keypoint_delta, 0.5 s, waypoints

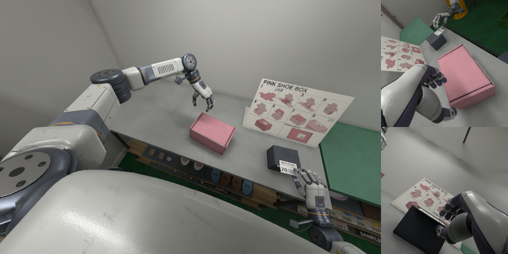R 484 602 151, 5 47 88, 3 -88 47, 20, tips 15 29 124, 21 64 125, 4 64 125, -13 65 121, -28 66 109. L 58 504 478, -4 100 -8, -88 0 48, 60, tips 15 -10 124, 21 -84 125, 4 -84 125, -12 -85 121, -27 -87 109. Base. Head 21 56. Camera 1534, 0 83 56, 100 0 0

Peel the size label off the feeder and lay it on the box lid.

R500498500500487507499512494t500506500i500490500m500490500r500490500l500492500 L500500500496500501504500497t500500500i500500500m500500500r500500500l500500501 B500500500
